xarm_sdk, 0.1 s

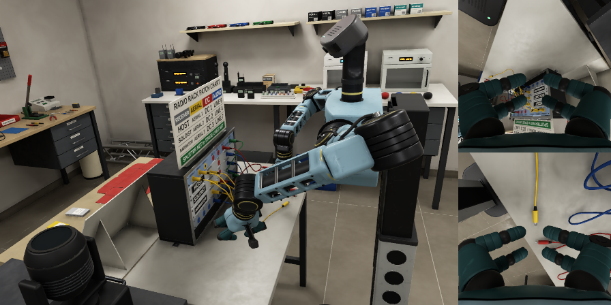R 307 -177 897, 0 -1 -100, 92 -40 0, 21, tips 19 -19 109, 19 18 109, -19 18 109, -19 -18 109. L 317 367 1043, 34 -43 -84, 79 61 0, 21, tips 19 18 109, 19 -19 109, -19 -19 109, -19 19 109. Base. Camera 15 1094 1607, 36 -85 -38, -93 -36 -8
right.set_servo_cartesian([306.5, -177.1, 897.3, -180.0, 0.5, 66.3])
right.set_gripper_position(158)
right.move_thumb(18.8, -18.5, 108.6)
right.move_index(18.6, 18.4, 108.9)
right.move_middle(-18.6, 18.5, 109.0)
right.move_ring(-18.6, -18.3, 108.9)
left.set_servo_cartesian([317.2, 367.3, 1043.0, 179.9, 33.1, 127.8])
left.set_gripper_position(158)
left.move_thumb(18.6, 18.4, 109.1)
left.move_index(18.6, -18.6, 108.8)
left.move_middle(-18.6, -18.8, 108.9)
left.move_ring(-18.6, 18.7, 108.7)
base.move(0.0, 0.0, 0.0)

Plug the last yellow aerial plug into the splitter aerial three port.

right.set_servo_cartesian([304.8, -180.0, 897.2, -179.9, 0.5, 66.3])
right.set_gripper_position(154)
right.move_thumb(18.8, -18.2, 109.1)
right.move_index(18.6, 18.4, 108.7)
right.move_middle(-18.6, 19.0, 109.2)
right.move_ring(-18.6, -18.9, 109.2)
left.set_servo_cartesian([315.3, 364.1, 1044.7, 179.8, 33.1, 127.7])
left.set_gripper_position(156)
left.move_thumb(18.6, 18.2, 109.0)
left.move_middle(-18.6, -18.1, 108.7)
left.move_ring(-18.6, 18.7, 108.6)
base.move(0.1, 0.3, 0.0)
